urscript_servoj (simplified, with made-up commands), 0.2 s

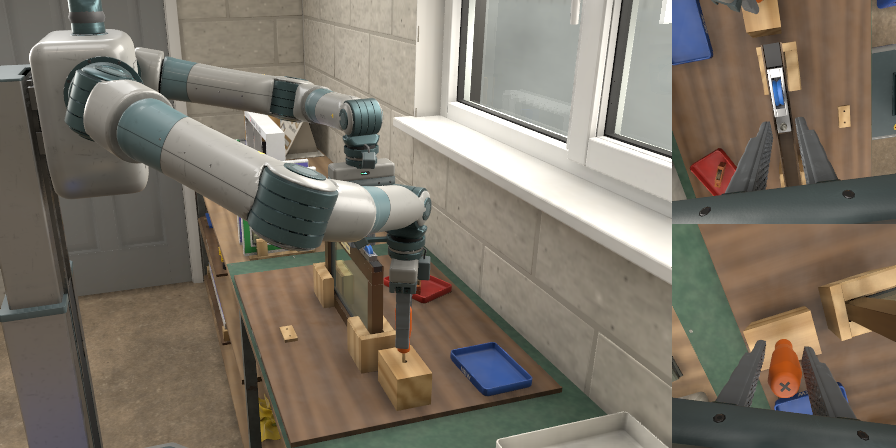R joints 69 59 -90 102 -105 75 -109, 558 -390 142, 0 0 -100, 45 89 0, 46. L joints 78 -8 -85 78 -103 94 -5, 544 -192 261, 0 0 -100, -100 2 0, 30. Torso joints 834. Base. Camera 122 -1388 782, 27 89 -36, 95 -30 -1
right: servoj([1.2118, 1.0358, -1.5737, 1.7798, -1.8241, 1.3054, -1.8949])
right: rq_move(164)
left: servoj([1.3690, -0.1456, -1.4831, 1.3683, -1.7987, 1.6364, -0.0923])
left: rq_move(195)
set_torso([0.834])
set_base([0.000, 0.000, 0.0000])

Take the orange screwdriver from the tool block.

right: servoj([1.2168, 1.0393, -1.5714, 1.7835, -1.8198, 1.3111, -1.8961])
right: rq_move(243)
left: servoj([1.3704, -0.1457, -1.4823, 1.3671, -1.7975, 1.6371, -0.0932])
set_base([0.000, 0.000, 0.0002])
